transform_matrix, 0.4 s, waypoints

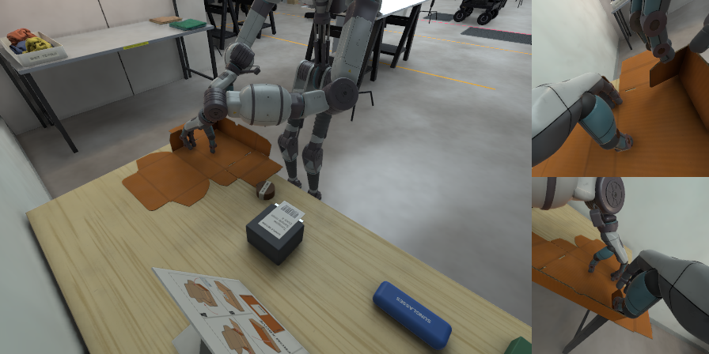R 558 -83 109, 27 -2 -96, 96 1 27, 19, tips 22 40 151, 29 81 153, 6 79 152. L 703 -36 22, 0 -1 -100, -34 94 -1, 77, tips 21 -8 153, 30 -105 154, 6 -106 154. Base. Camera 1155 769 643, -53 -52 -67, -69 73 -2
right matrix: -0.004 0.963 0.269 0.558 1.000 0.008 -0.017 -0.083 -0.018 0.269 -0.963 0.109; gripper: 0.019; thumb: 0.022 0.040 0.151; index: 0.029 0.081 0.153; middle: 0.006 0.079 0.152
left matrix: -0.939 -0.345 -0.005 0.703 -0.345 0.939 -0.011 -0.036 0.008 -0.008 -1.000 0.022; gripper: 0.077; thumb: 0.021 -0.008 0.153; index: 0.030 -0.105 0.154; middle: 0.006 -0.106 0.154
base: 0.000 0.000 0.000

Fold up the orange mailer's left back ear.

right matrix: -0.006 0.988 0.153 0.579 1.000 0.009 -0.017 -0.077 -0.018 0.153 -0.988 0.130; gripper: 0.048; thumb: 0.021 0.023 0.153; index: 0.029 0.096 0.155; middle: 0.006 0.094 0.155
left matrix: -0.938 -0.345 -0.017 0.702 -0.345 0.939 -0.009 -0.031 0.019 -0.002 -1.000 0.031; gripper: 0.079; index: 0.030 -0.108 0.154; middle: 0.006 -0.108 0.155
